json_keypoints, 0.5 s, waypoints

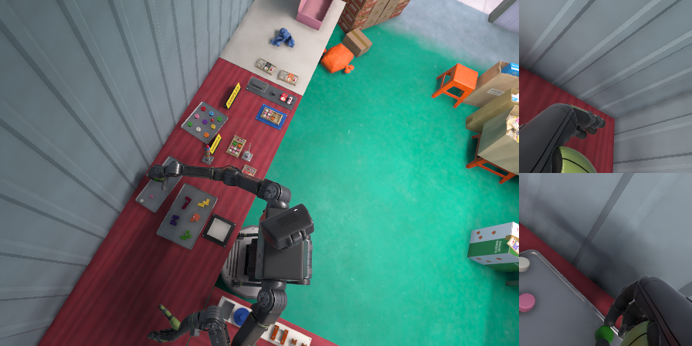R 664 -345 21, 8 8 -99, 98 -20 6, 7, tips 18 31 106, 18 62 108, 6 43 69, -10 41 61, -21 40 55. L 479 325 424, 93 -33 -18, -23 -88 42, 96, tips 15 12 123, 21 -106 124, 4 -106 125, -13 -107 122, -28 -104 102. Base. Camera 289 178 1761, -11 -34 -93, -99 -7 14
{"right": {"points": [654.8, -354.3, 140.4, 651.5, -342.2, 20.3, 677.4, -347.5, 22.0], "thumb": [18.1, 31.0, 106.2], "index": [17.8, 61.7, 108.0], "middle": [6.5, 43.5, 68.5], "ring": [-9.6, 40.8, 61.2], "little": [-21.2, 40.4, 55.4]}, "left": {"points": [367.3, 364.2, 445.0, 465.5, 274.2, 448.4, 492.0, 375.9, 399.4], "thumb": [15.0, 12.0, 123.1], "index": [21.1, -105.6, 124.2], "middle": [4.0, -106.2, 125.3], "ring": [-12.6, -106.9, 121.5], "little": [-28.2, -104.4, 102.2]}, "base": [0.0, 0.0, 0.000]}

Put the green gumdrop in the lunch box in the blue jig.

{"right": {"points": [551.4, -495.0, 250.4, 561.0, -455.3, 137.0, 583.4, -463.9, 138.4], "thumb": [18.2, 32.2, 105.6], "index": [17.9, 59.2, 106.9], "middle": [6.4, 43.5, 68.4], "ring": [-9.7, 41.0, 61.6], "little": [-20.9, 40.2, 55.6]}, "left": {"points": [366.5, 363.3, 445.4, 464.7, 273.2, 449.0, 491.2, 375.0, 400.0]}}
